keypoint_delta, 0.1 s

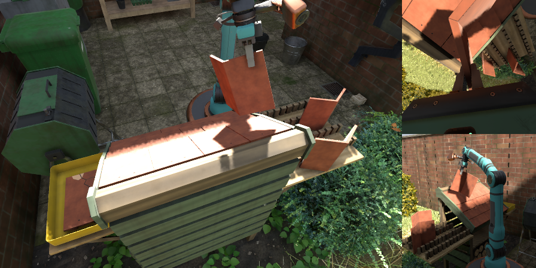R 162 407 670, 27 94 -20, 18 16 97, 11. Base. Camera 1630, 0 75 66, 100 0 0

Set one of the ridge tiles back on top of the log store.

R459481470474497482476498458 B500500500
